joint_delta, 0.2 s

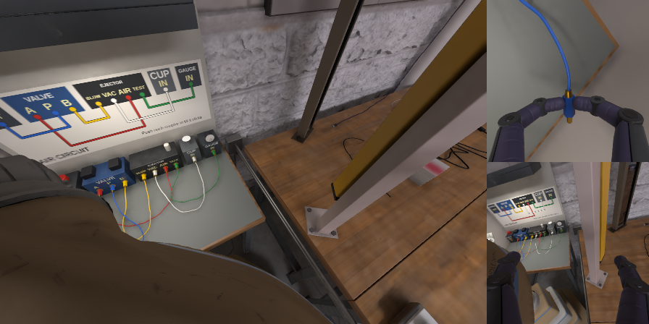R joints 80 117 -38 143 -26 47 -136, 239 -255 544, 45 78 -44, 76 -59 -27, 126, tips 0 -74 146, 0 74 147. L joints -27 -2 75 112 20 -105 -88, -119 576 78, -35 9 -93, -94 -9 34, 8, tips 0 13 130, 0 -11 131. Torso joints 647. Base. Head 27 51. Camera 78 34 671, 56 29 -78, 45 -89 0

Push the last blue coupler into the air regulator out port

R500500500500500500500500t500500500i500500500 L455570403467461507571492t500490493i500515490 B500500500
